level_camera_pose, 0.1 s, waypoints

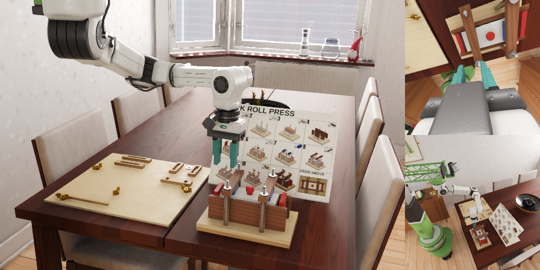R 72 479 1136, 0 100 0, 91 0 -41, 38. Base. Camera 694, 1 33 94, 100 -2 0
R518620534500600500591500459038 B500500500

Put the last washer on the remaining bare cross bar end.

R512622554500600500575500434038
